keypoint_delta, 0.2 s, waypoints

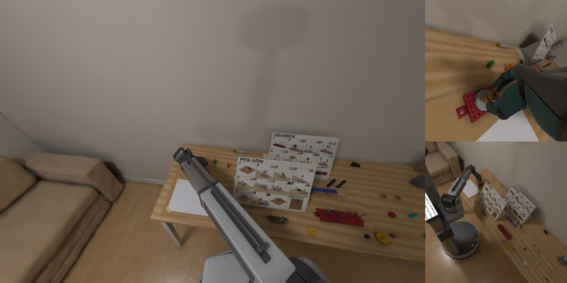R -84 798 591, 0 100 0, 89 0 46, 33, tips 15 24 122, 24 72 123, 6 72 123, -8 29 71, -17 30 63. Base. Camera 872, 0 68 73, 100 0 0

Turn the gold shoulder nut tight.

R500499498520501487480500519t500500500i500499500m500499500r500501503l500501503 B500500500
